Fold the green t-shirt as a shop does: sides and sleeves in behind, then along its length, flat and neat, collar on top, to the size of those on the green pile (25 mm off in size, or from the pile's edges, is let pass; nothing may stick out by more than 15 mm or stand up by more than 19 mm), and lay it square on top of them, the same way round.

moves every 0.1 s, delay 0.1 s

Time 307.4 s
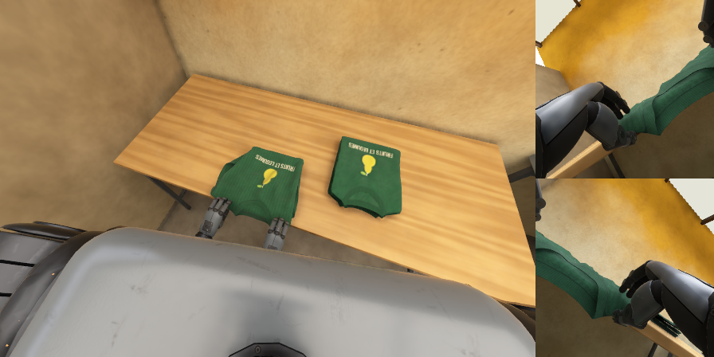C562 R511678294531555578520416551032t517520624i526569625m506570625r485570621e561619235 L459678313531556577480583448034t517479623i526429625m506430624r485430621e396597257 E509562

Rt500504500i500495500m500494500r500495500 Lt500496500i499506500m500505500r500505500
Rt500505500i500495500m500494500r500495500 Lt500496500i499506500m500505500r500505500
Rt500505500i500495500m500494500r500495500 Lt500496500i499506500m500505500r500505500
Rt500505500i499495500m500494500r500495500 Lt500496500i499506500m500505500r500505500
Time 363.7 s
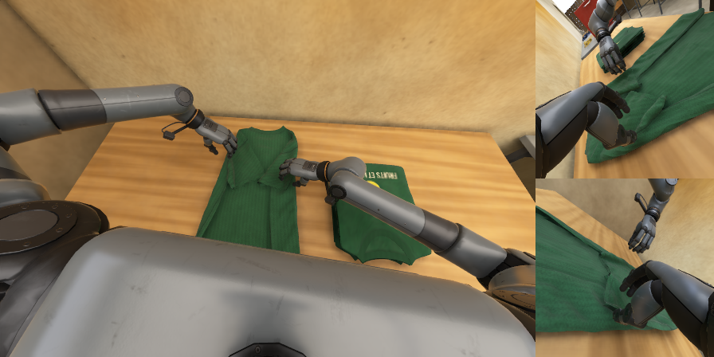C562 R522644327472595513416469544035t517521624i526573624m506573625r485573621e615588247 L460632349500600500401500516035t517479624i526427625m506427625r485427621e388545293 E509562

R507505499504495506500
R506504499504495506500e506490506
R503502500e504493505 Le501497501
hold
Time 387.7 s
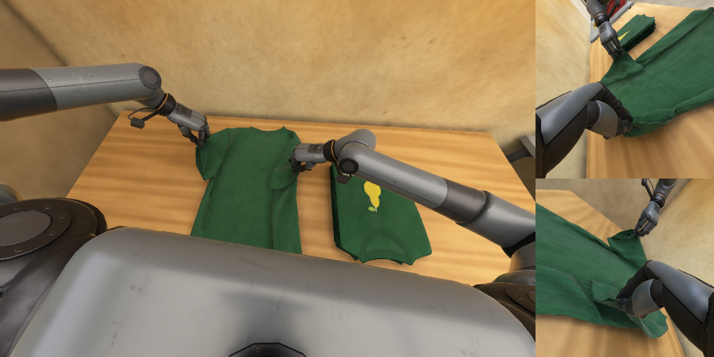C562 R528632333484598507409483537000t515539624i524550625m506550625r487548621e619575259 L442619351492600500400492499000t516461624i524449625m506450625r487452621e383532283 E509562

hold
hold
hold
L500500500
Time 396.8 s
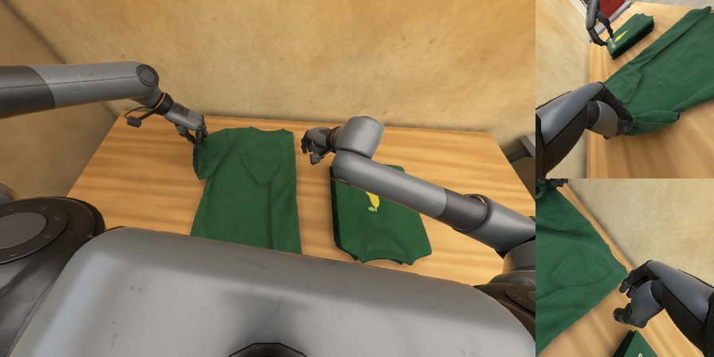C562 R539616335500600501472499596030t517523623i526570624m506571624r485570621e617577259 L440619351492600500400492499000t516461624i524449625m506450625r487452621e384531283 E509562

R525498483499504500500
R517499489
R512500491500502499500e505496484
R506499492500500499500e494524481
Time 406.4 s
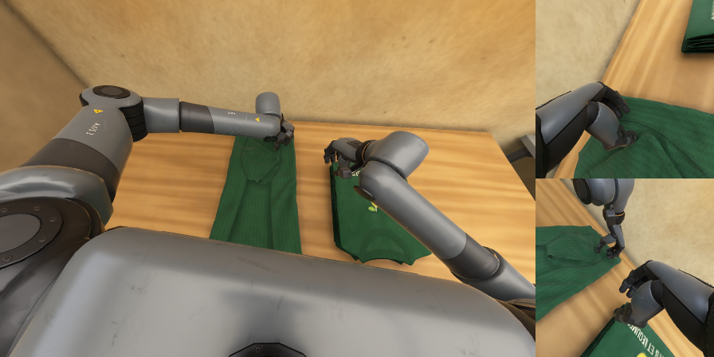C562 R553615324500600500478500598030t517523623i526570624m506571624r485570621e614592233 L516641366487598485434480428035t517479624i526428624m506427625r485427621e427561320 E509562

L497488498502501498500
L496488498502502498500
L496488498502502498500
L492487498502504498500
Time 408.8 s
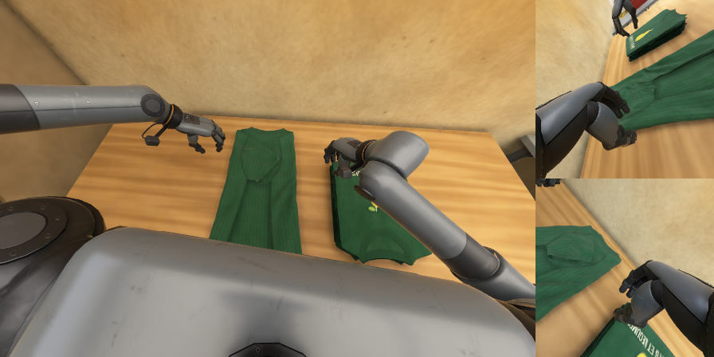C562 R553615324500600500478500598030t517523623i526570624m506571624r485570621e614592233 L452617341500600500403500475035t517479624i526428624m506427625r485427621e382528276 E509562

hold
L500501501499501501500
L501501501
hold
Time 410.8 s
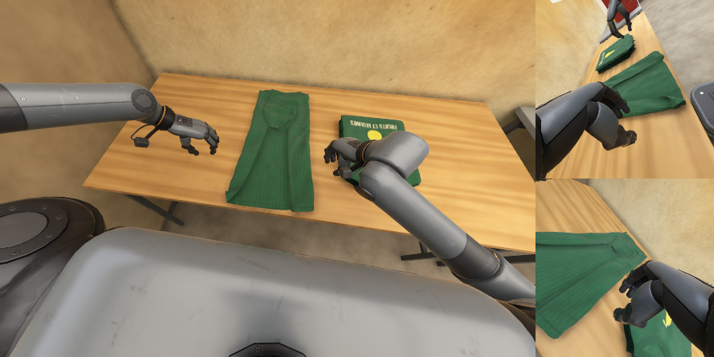C562 R553614324500600500478500598030t517523623i526570624m506571624r485570621e615592237 L449617340500600500403500478035t517479624i526428624m506427625r485427621e382526278 E509562

B448500506
B455500506
B463500506
B471500504
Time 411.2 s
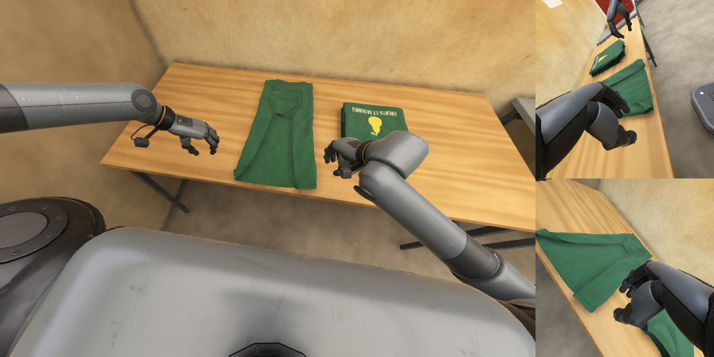C562 R553614325500600500478500598030t517523623i526570624m506571624r485570621e614592236 L449617340500600500403500478035t517479624i526428624m506427625r485427621e382526277 E509562

B480500502
B491500502
hold
hold
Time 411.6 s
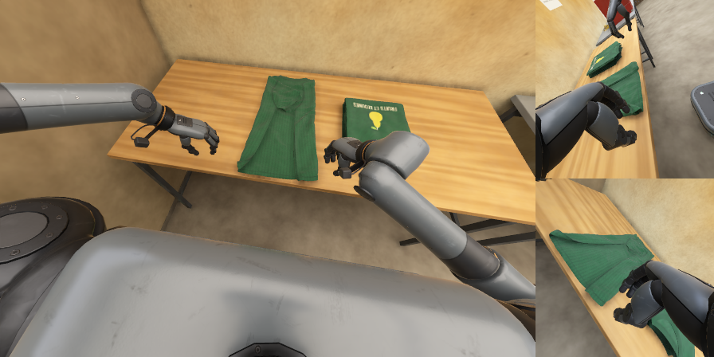C562 R553614325500600501478499598030t517523623i526570624m506571624r485570621e614592234 L449617340500600500403500478035t517479624i526428624m506427625r485427621e381526275 E509562

hold
hold
hold
hold
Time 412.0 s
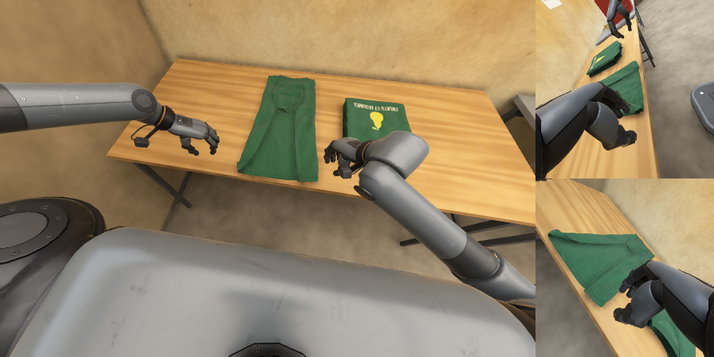C562 R553615324500600500478500598030t517523623i526570624m506571624r485570621e614592233 L449617340500600500403500478035t517479624i526428624m506427625r485427621e381526274 E509562

hold
R499502501t500499500i500501500m500501500r500502500 L501502501
R495507501502502500500t500498500i500503500m500502500r500503500 L505507503500504498500
R490512501504504501500 L509512506500507497500
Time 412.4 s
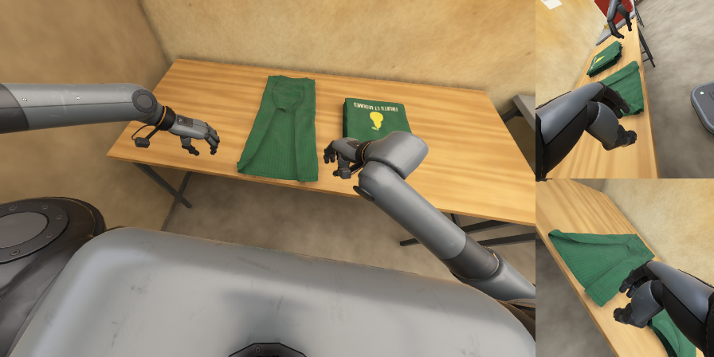C562 R552615324500600501478499598031t517523623i526570624m506571624r485571621e614592233 L450618340500600500402500479035t517479624i526428624m506427625r485427621e381526274 E509562

R487516502504504501500 L511514507500508496500
R487516503504504501500 L511515507500508496500
R488515502505504501500 L511514507501508496500
R489515502505504501500 L510514506501508496500
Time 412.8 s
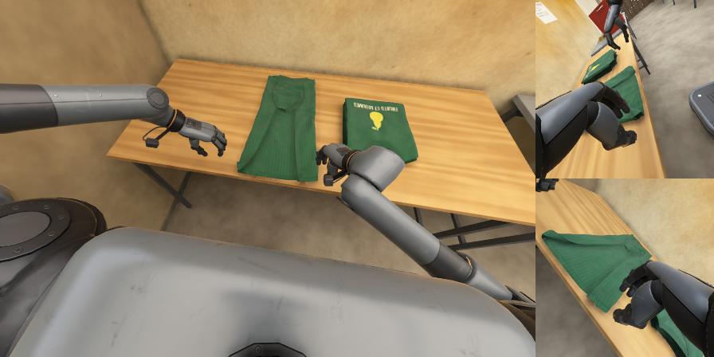C562 R547622326499600507485493599035t517521623i526573624m506572624r485573621e609597232 L455624343506600499401506491035t517479624i526428624m506427625r485427621e383532281 E509562

R489515501505504501500 L509513505500508496500
R490515501504504500500 L509513505500509497500
R491514502504504501500 L509512505501509497500
R492514502504504501500 L508512505501508496500
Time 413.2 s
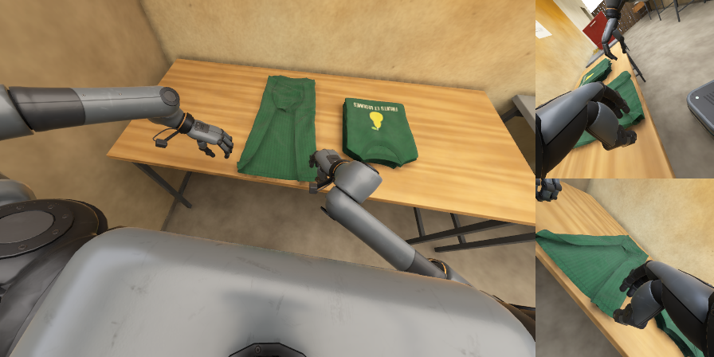C562 R542628327499599514491486599035t517521623i526573624m506573624r485573621e604602229 L459630346511599499401511504035t517479624i526428624m506427625r485427621e386538289 E509562

R493513501505504500500 L506511504500507497500
R493512501504503500500 L506510503499506497500
R493513501504502501500 L506510503499505497500
R494513502504502500500 L506511503500505498500
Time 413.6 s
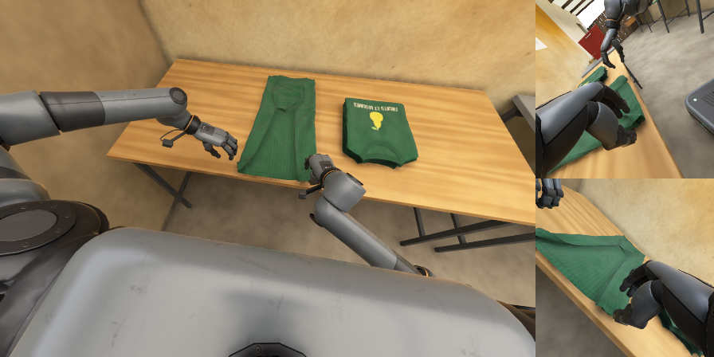C562 R539634328499598520496480598035t517521623i526573624m506573624r485573621e599605226 L462635347516599497402517514035t517479624i526428624m506427625r485427621e388545294 E509562

R494512502504503500500 L507510503500506498500
R494512502504502500500e493504497 L506509503499506497500
R494512502504502500500 L505509502499505497500
R495512502504502500500 L505510502500505498500e509507510
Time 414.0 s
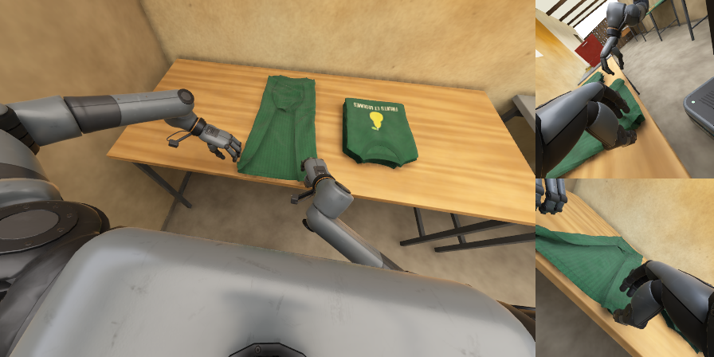C562 R537640329500597526499474597035t517521623i526573624m506573624r485573621e595608224 L465639349520598494405521523035t517479624i526428624m506427625r485427621e392550297 E509562

R495511501504502501500 L505509502500506498500e509508509
R496511501503503501500 L504507502499506497500
R497510501503503500500 L503508501499505497500
R497509501504502500500 L503507500500505498500
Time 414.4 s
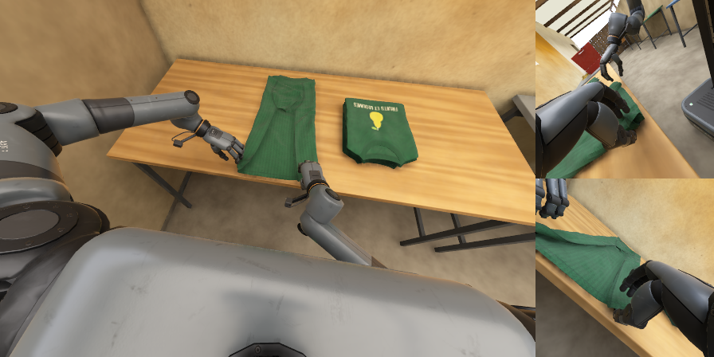C562 R534645330501595531503469595035t517521623i526573624m506573624r485573621e591610222 L467643349523597492408525530035t517479624i526428624m506427625r485427621e395555301 E509562

R498506500 L502504500500503499500
hold
hold
hold
hold
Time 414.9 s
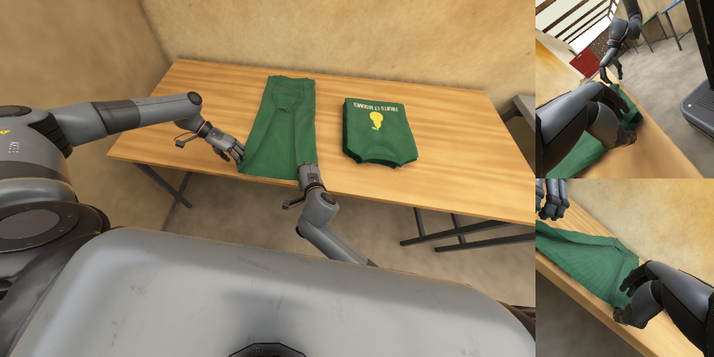C562 R534647330501594534504466594035t517521623i526573624m506573624r485573621e589610221 L467644349524597491409526534035t517479624i526428624m506427625r485427621e397557302 E509562

hold
hold
L499500501
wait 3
R500503501499500500500 L503502499
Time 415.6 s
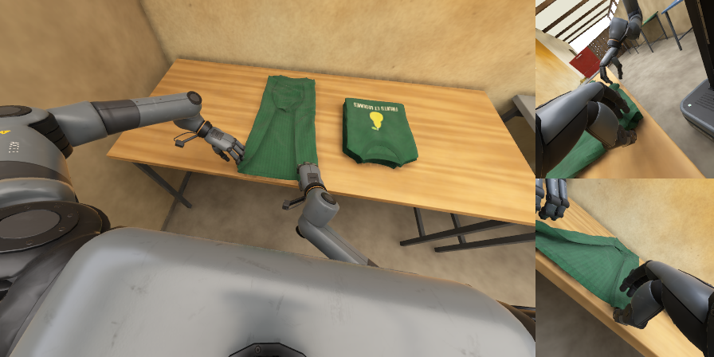C562 R534646330501594534504466594035t517521623i526573624m506573624r485573621e589610220 L467645350524597491409526534035t517479624i526428624m506427625r485427621e397557302 E509562

R500505502498500500500 L505505498
R501506502497500500500 L505506498500501501500
R501506501497500500500 L505506499
R500505502497500500500 L505505499501500501500
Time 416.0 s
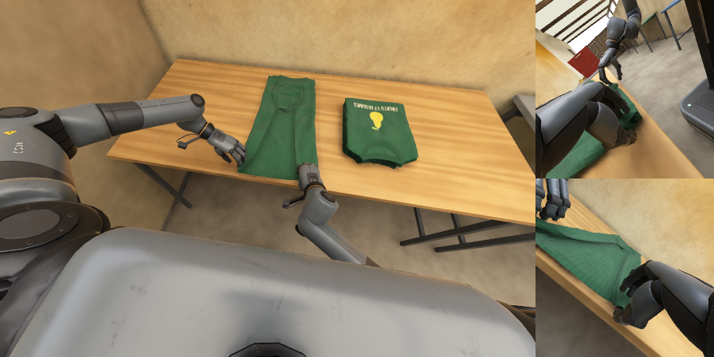C562 R534649330501595531504469595035t517521623i526573624m506573624r485573621e589611222 L469647349523597491410525534035t517479624i526428624m506427625r485427621e398559303 E509562

R500504502497500500500 L505505499
R500503501498500500500 L504504499
R501503502498500500500 L504503499
R501502502498500500500 L504503499
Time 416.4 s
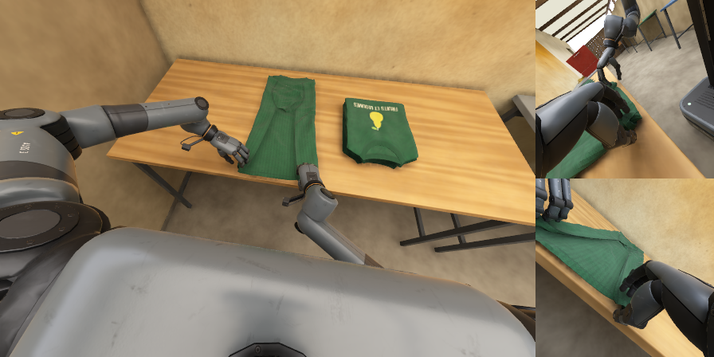C562 R534651331501596527504473596035t517521623i526573624m506573624r485573621e589611223 L471649349523597491409524534035t517479624i526428624m506427625r485427621e399560303 E509562

R500502502 L504503499
R500502502499500500500 L503502499
R500501502498500500500 L503502499
L502501499
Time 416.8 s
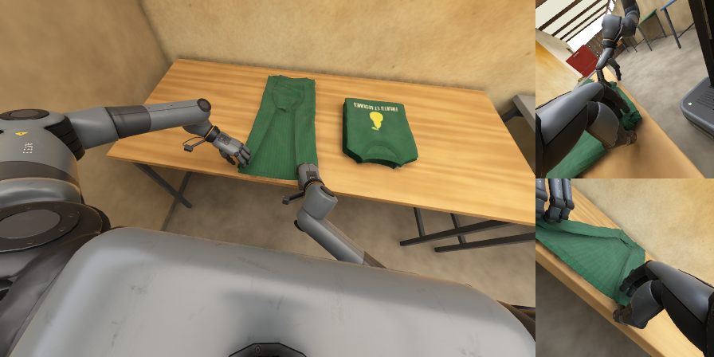C562 R534652332501597525504475597035t517521623i526573624m506573624r485573621e589611225 L473650348523597491409524534035t517479624i526428624m506427625r485427621e400561304 E509562

hold
hold
Rt500505500i500496500m500496500r500495500 Lt500495500i500503500m500505500r500504500
R500500500 L501500500
Rt500505500i500496500m500495500r500495500 Lt500495500i500503501m500505500r500504500
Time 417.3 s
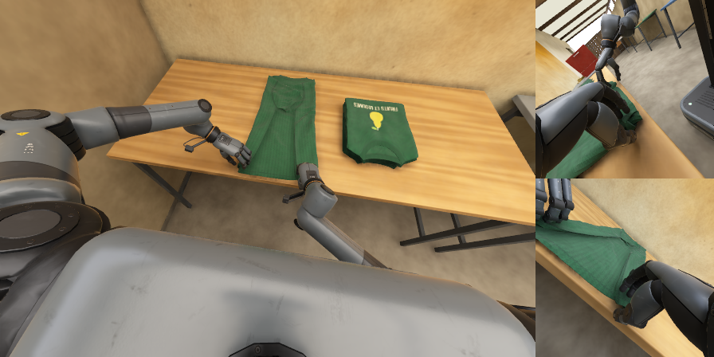C562 R534652332501597524504476597030t517524623i526571624m506570624r485570621e589611226 L473650348523597491409524534031t517477624i526429624m506430625r485429621e400561304 E509562

Rt500504500i500496500m500495500r500495500 Lt500496500i500503501m500505500r500504500
Rt500504500i500496500m500495500r500495500 Lt500496500i500504500m500505500r500504500
Ri500496500m500495500r500495500 Li499506500m500505500r500504500
Rt500504500i500496500m500495500r500495500 Lt500496500i499506500m500505500r500504500
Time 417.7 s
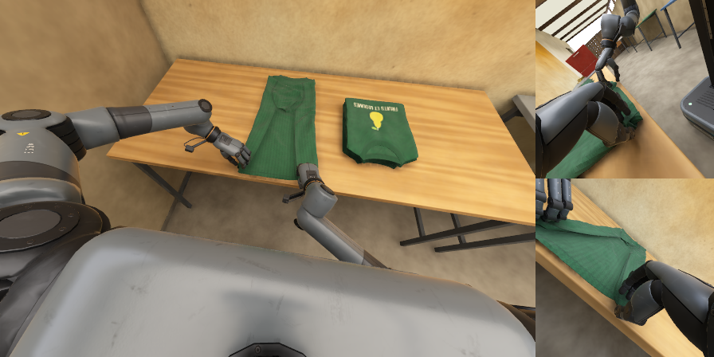C562 R534652332501597524504476597020t517529623i525566624m506564624r486564621e589611226 L473650348523597491409524534020t517471624i525433625m506436625r486434621e400561304 E509562

Rt500504500i500496500m500495500r500495500 Lt500496500i499506500m500505500r500504500
Rt500504500i500496500m500495500r500495500 Lt500496500i499506500m500505500r500504500
Rt500504500i500496500m500495500r500495500 Lt500496500i499506500m500506500r500504500
Rt500504500i500496500m500495500r500495500 Lt500496500i499506500m500506500r500504500
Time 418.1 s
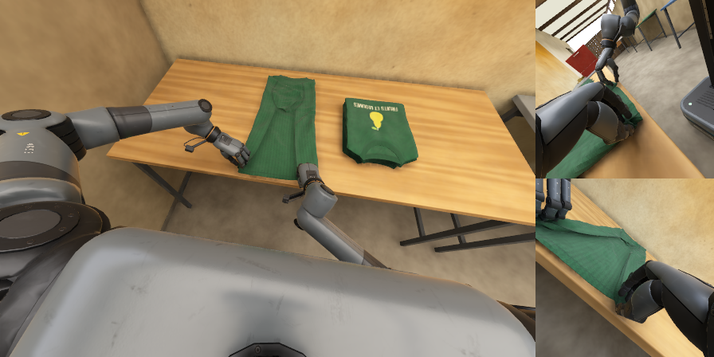C562 R534652332501597524504476597010t517533623i525561624m506558625r486558621e589611226 L473650348523597491409524534009t517467624i525441625m506442625r486439621e400561304 E509562

Rt500504500i500496500m500495500r500494500 Lt500495500i499507500m500506500r500505500
Rt500504500i500495500m500495500r501494500 Lt500495500i499507499m500506499r500505500
Rt500504500i500495500m500495500r501494500 Lt500494500i499508498m500507499r500505500
Rt500505500i500495500m500495500 Lt500496499i500505498m500504499r500505500
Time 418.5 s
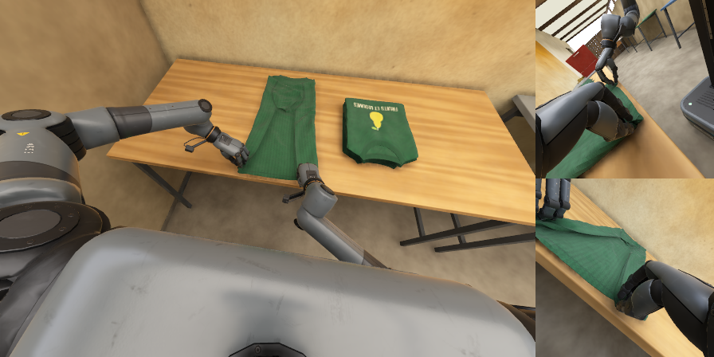C562 R534652332501597524504476597000t517538624i524556625m506552625r487551621e588611226 L473650348523597491409524534002t517465625i524447626m506447626r487445621e400561304 E509562

Rt500505500i500495500m500496500 Lt502481494i499512496m500506497r501507500
Rt500505500i500495500 Lt504466485i498520491m500511494
Rt500506500i500494499 Lt506456476i498526487m500514492
Rt502517494i499490496m500494497
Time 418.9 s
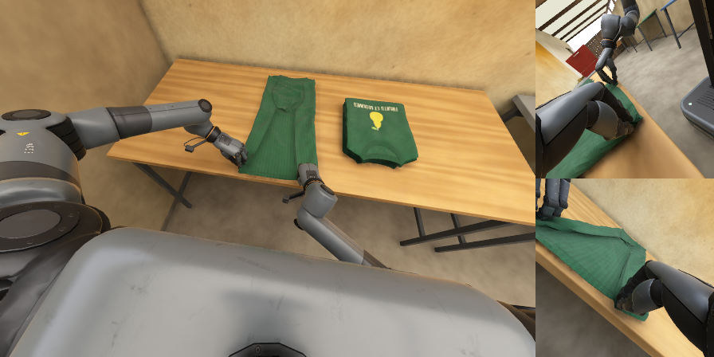C562 R534652332501597524504476597000t516540625i524552625m506550626r487548621e589611226 L473650348523597491409524534000t516464625i524449625m506449625r487452621e400561304 E509562

Rt505532485i498481492m500489494 Li498526486
Rt507542475i498474487m500486492 Lm500515492
hold
hold
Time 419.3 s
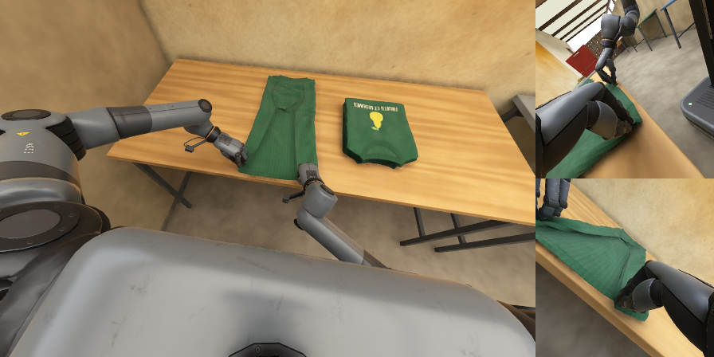C562 R534652332501597524504476597000t515546623i524550625m506549626r487548621e589611226 L473650348523597491409524534000t514462624i523453624m506449626r487453621e400561304 E509562

R500500501m500486491 L500500499
hold
hold
R501499501 L501499500
hold
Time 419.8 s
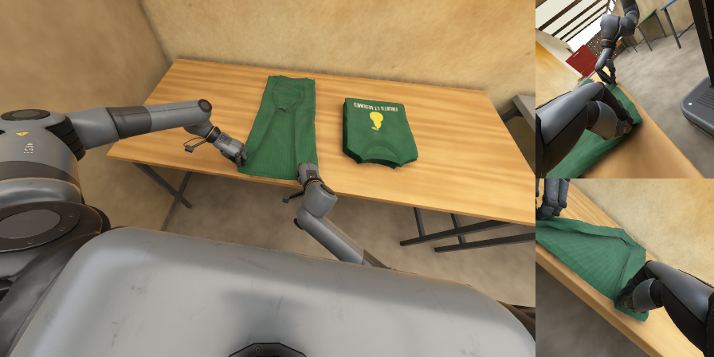C562 R534652332501597524504476597000t515546623i524549625m506550626r487548621e589611226 L473650348523597491409524534000t513462624i523453624m506448626r487453621e400561304 E509562

R500499500 L501498500
R500498500 L501498499
R500498501 L501498499
R500498501 L501498500
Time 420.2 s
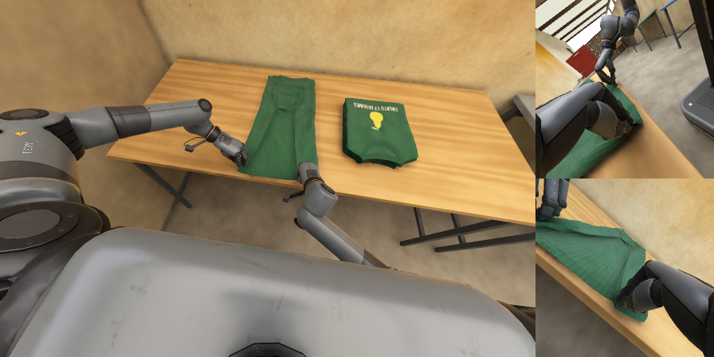C562 R535651333501597524504476597000t515546623i524550625m506550626r487548621e589611226 L474649348523597491409524534000t513462624i523453624m506448626r487453621e400560304 E509562

R500497501 L501497500
R500497501 L500496500
R500497500 L500496500
R500497500 L501497500
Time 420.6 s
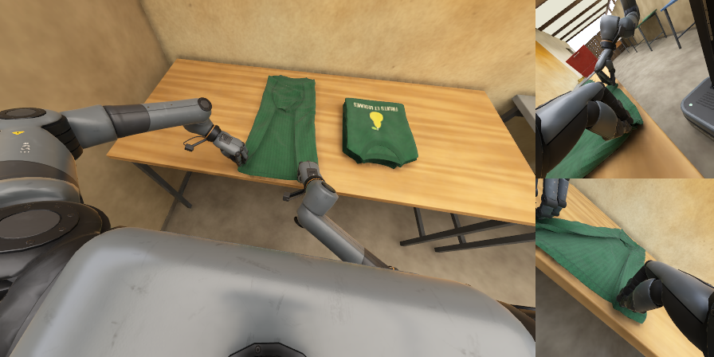C562 R535650333501597524504476597000t515546623i524550625m506550626r487548621e589611227 L474648348523597491409524534000t513462624i523453624m506448626r487453621e399560304 E509562

R500497501 L501498500
hold
R500500500t502497501i500499500m500499499r500502500 L500499500
Ri500502500m500501499r500504500
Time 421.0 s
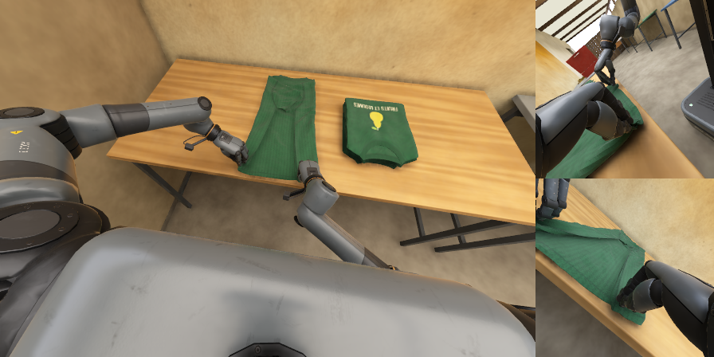C562 R534649333501597524504476597000t515546623i524550625m506550626r487548621e589611227 L474647348523597491409524534000t513462624i523453624m506448626r487453621e399559304 E509562

Rt502498500
Ri500499499
Rt501502499i500497499
Rt501509497i499493498m500498499
Rt501507498i500495498
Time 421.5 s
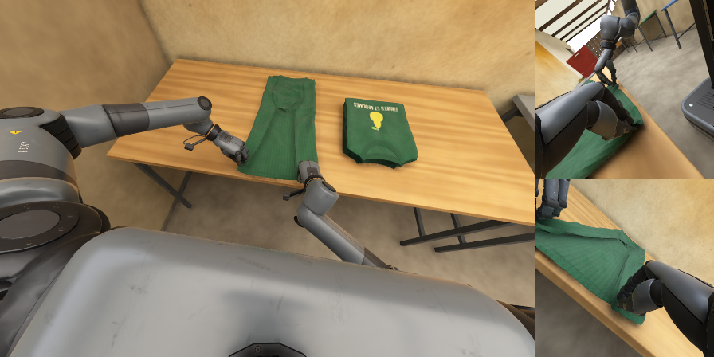C562 R535649333501597524504476597000t516542624i524553625m506551625r487552621e589611227 L474647348523597491409524534000t513462624i523453624m506448626r487453621e399559304 E509562

Rt501501499i500498499m500500499
Ri500499499
hold
Rt501503499i500497499m500499500
